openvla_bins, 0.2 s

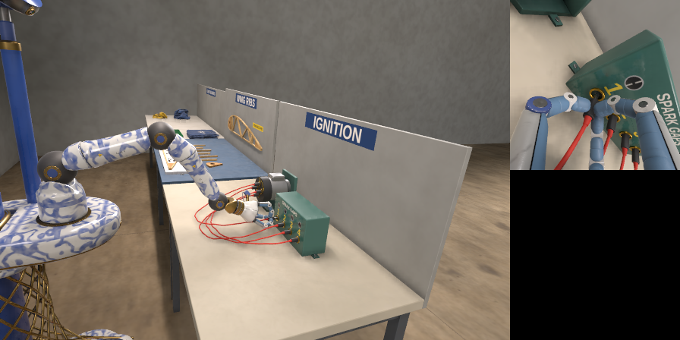R 70 201 1272, 85 32 42, 49 -17 -86, 10, tips 0 -16 133, 7 4 129, -11 10 133. Base. Camera 625, 7 -95 -30

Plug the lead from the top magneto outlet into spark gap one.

127 132 129 137 133 106 29 128 122 131 135 132 132 120 133 132 128 128 128
